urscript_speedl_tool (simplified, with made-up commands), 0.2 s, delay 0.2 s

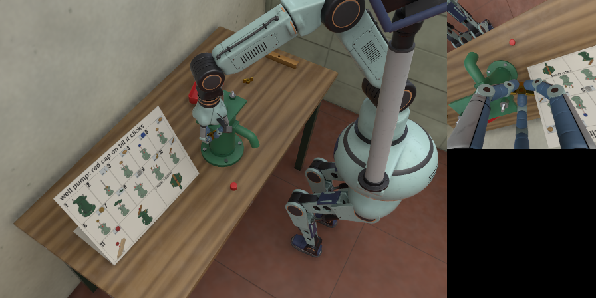R -41 920 737, 1 100 1, -100 1 -8, 13, tips 0 -14 147, 11 7 146, -14 9 146. Base. Camera 1897, 0 80 60, 100 0 0

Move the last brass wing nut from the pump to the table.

speedl(in_tool([0.098, -0.002, 0.214, -0.03, 0.01, 0.15]), a=5)
rq_move(255)
set_thumb([0.000, 0.000, 0.000])
set_index([0.000, 0.000, 0.000])
set_middle([0.000, 0.000, 0.000])
set_base([0.000, 0.000, 0.00])
